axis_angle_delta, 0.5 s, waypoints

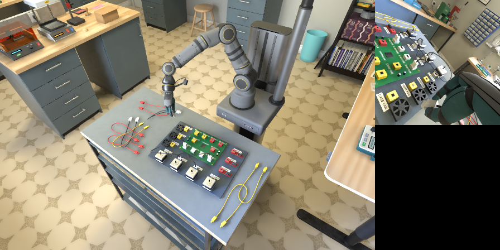R 438 -194 969, -4 11 -99, 93 38 1, 6, tips 13 26 104, 13 52 105, 5 37 54. Base. Camera 1006 405 1758, -51 -45 -73, -62 78 -5

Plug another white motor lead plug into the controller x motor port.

position: 1.7 4.5 1.8; rotation: -0.60 -0.38 0.70 23.8; gripper: 0.0; thumb: 0.0 0.7 -0.2; index: 0.1 -0.7 -0.2; middle: 0.0 0.0 0.0
